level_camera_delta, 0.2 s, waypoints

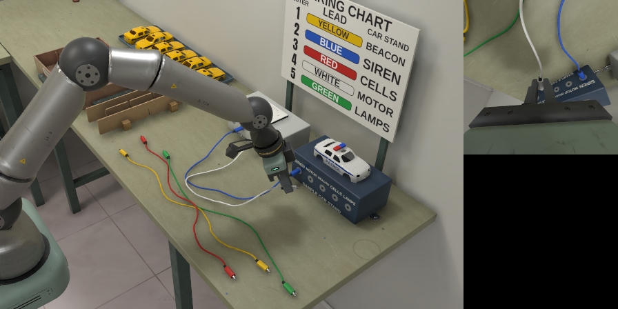R 132 823 919, 37 93 1, -3 0 100, 12. Camera 919, 0 62 78, 100 0 0

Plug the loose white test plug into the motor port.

R509502519500482500488
